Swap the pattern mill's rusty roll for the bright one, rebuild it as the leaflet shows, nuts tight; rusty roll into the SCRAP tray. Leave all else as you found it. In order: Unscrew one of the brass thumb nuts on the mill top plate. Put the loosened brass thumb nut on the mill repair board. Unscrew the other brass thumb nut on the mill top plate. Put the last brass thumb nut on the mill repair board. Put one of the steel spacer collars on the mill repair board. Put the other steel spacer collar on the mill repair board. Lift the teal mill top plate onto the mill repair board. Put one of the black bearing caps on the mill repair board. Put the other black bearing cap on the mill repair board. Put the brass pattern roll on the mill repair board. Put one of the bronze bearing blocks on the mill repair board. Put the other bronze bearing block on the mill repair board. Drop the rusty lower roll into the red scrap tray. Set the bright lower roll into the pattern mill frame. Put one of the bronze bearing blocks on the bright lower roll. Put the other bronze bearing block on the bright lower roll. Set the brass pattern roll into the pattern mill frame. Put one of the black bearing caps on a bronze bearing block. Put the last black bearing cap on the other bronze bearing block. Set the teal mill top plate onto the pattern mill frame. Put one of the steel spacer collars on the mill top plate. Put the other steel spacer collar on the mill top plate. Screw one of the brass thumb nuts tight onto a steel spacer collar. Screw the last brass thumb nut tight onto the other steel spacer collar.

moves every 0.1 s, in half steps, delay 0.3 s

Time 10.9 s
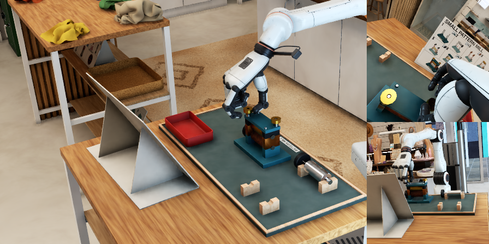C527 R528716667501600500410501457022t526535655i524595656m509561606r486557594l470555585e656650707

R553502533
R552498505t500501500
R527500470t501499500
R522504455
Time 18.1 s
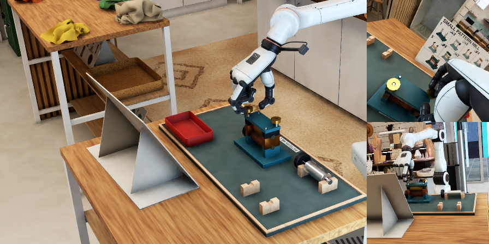C527 R534715670500600500410500457022t524537654i524600657m509561606r486557594l470555585e664650708

R482498548i500501500
R476500541
R505500513t499504499
R538498491t500503500
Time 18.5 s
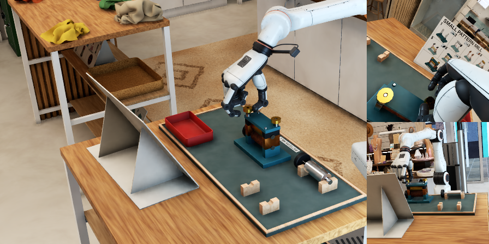C527 R527715669501600500410501457024t526533655i524595656m509561606r486557594l470555585e656650707

R537496490t500501500
R516498496
Rt501499500
Rt501502500i500498500
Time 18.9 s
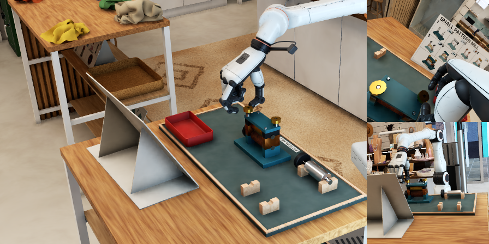C527 R528715673500600499410500457020t523537654i524596656m509561606r486557594l470555585e658650707

Rt501504500i500496500
Rt500505500i500496500
Rt500503500i500496500
Rt500502500i500495500
